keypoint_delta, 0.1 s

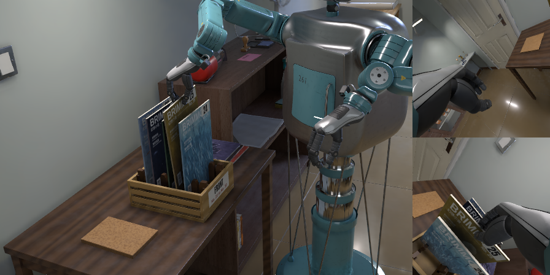R -104 487 1354, 2 100 8, -96 0 28, 0, tips 14 42 123, 21 58 123, 4 55 124. L 243 529 1002, -15 99 -9, 85 17 50, 25, tips 15 -27 124, 22 -67 125, 4 -67 125. Base. Camera 842, -3 41 91, 100 6 0

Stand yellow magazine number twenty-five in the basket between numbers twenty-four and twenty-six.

R500503500t499510496i500495498m500495497 L500500500496499498504501502t500499500i500500500m500500500 B500500500
